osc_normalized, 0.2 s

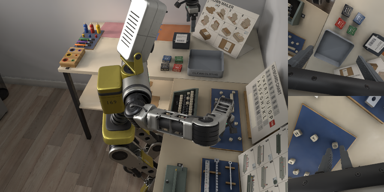R 419 -189 36, 0 0 -100, -88 -48 0, 20. L 388 392 316, 0 0 -100, 0 100 0, 110. Base. Camera 73 -932 1051, 1 73 -69, 99 -7 -7

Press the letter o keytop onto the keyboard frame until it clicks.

[0.010, -0.009, -0.005, -0.002, 0.001, -0.010, 0.64, 0.000, 0.000, 0.000, 0.000, 0.000, 0.000, -1.00, 0.000, 0.000, 0.000]
